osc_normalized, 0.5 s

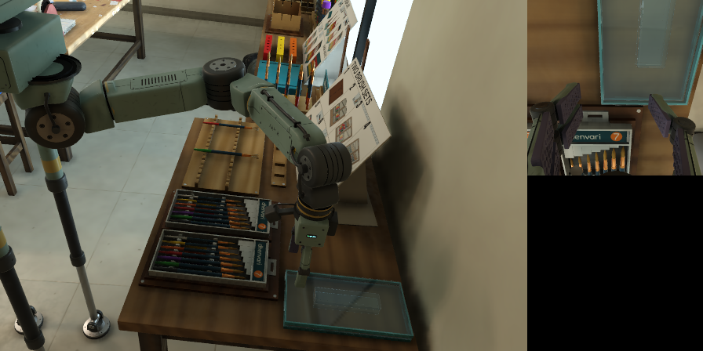R 763 -183 869, -1 0 -100, 0 -100 0, 76. Base. Camera 661 -756 1517, 1 79 -61, 99 6 10

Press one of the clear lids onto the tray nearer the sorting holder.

[0.535, -0.232, 0.042, -0.009, 0.009, 0.000, 0.27, 0.000, 0.000, 0.000]
